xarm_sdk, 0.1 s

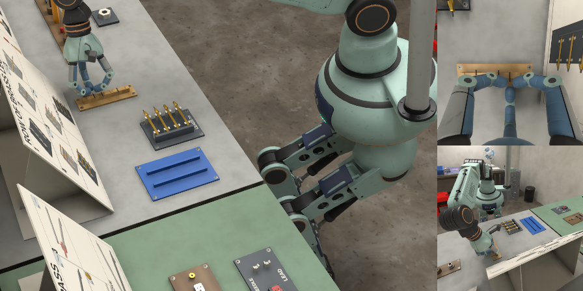R 633 1 823, -10 36 -93, 96 -22 -19, 10, tips 0 -13 133, 11 7 132, -11 6 133. Camera 615 1378 2005, -15 -69 -71, -98 18 4
arm.set_servo_cartesian([633.2, 1.4, 823.1, -168.6, -18.6, 73.3])
arm.set_gripper_position(60)
arm.move_thumb(0.0, -13.2, 132.6)
arm.move_index(11.3, 6.7, 132.3)
arm.move_middle(-11.0, 6.4, 132.7)

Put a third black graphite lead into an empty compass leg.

arm.set_servo_cartesian([633.2, 1.4, 817.1, -168.6, -18.6, 73.3])
arm.set_gripper_position(61)
arm.move_thumb(0.0, -13.1, 132.6)
arm.move_index(11.2, 6.6, 132.3)
arm.move_middle(-11.0, 6.3, 132.5)
